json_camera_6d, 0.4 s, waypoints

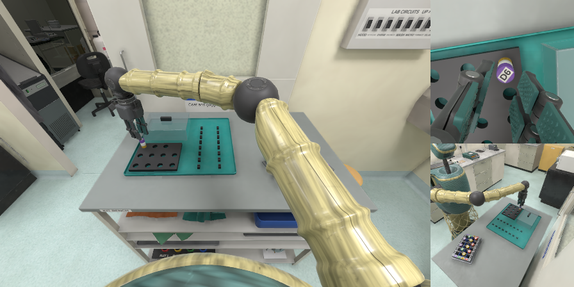R -339 -49 729, 0 75 66, 42 -59 68, 29. Head 11 42. Camera 554, 0 -75 -66
{"arm": {"position": [-0.339, -0.049, 0.729], "rotation": [-0.906, -0.278, 0.319, 0.423, -0.594, 0.684], "gripper": 0.029}, "head": [0.187, 0.726]}

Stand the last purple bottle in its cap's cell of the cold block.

{"arm": {"position": [-0.345, -0.045, 0.737], "rotation": [-0.906, -0.282, 0.315, 0.423, -0.601, 0.678], "gripper": 0.029}, "head": [0.188, 0.726]}
